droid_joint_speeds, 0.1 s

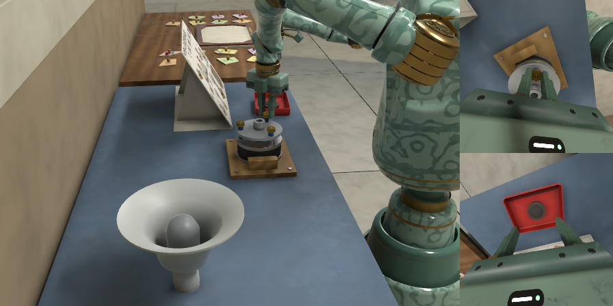R joints 56 41 -37 85 108 -136 55, 536 -340 125, 0 0 -100, -35 94 0, 75. L joints 121 -5 -135 89 138 -56 163, 457 -17 126, 0 -1 -100, -97 23 0, 19. Torso joints 312. Base. Camera 86 1215 688, 32 -82 -47, -93 -36 -1

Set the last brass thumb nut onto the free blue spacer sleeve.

[0.00, 0.00, 0.00, 0.00, 0.00, 0.00, 0.00, 0.32, -0.32, 0.26, 0.44, -0.01, -0.42, -0.50, -1.78, 1.00, 0.000, 0.000, 0.000, 0.00]
